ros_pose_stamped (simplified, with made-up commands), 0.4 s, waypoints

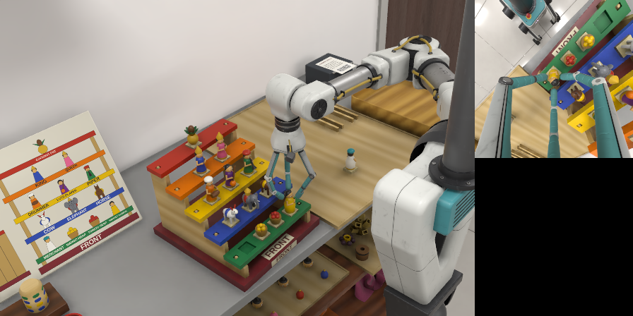R 442 -121 136, 2 0 -100, 96 27 2, 34, tips 0 -23 199, 20 11 199, -20 12 200. Base. Camera -304 687 1028, 62 -54 -57, -70 -71 -9
pose: {position: {x: 0.4423, y: -0.1211, z: 0.1362}, orientation: {x: 0.606, y: 0.795, z: 0.008, w: 0.009}}
gripper: {position: 0.0335}
thumb: {thumb_x: 0.0000, thumb_y: -0.0231, thumb_z: 0.1994}
index: {index_x: 0.0198, index_y: 0.0114, index_z: 0.1992}
middle: {middle_x: -0.0203, middle_y: 0.0119, middle_z: 0.1998}
base: {forward: 0.0000, left: 0.0000, turn_left: 0.000}

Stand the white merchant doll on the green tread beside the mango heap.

pose: {position: {x: 0.4501, y: -0.1977, z: 0.1751}, orientation: {x: 0.502, y: 0.865, z: 0.005, w: 0.007}}
gripper: {position: 0.0372}
thumb: {thumb_x: 0.0000, thumb_y: -0.0251, thumb_z: 0.1994}
index: {index_x: 0.0218, index_y: 0.0124, index_z: 0.1992}
middle: {middle_x: -0.0213, middle_y: 0.0129, middle_z: 0.1998}
base: {forward: 0.0001, left: -0.0001, turn_left: 0.000}
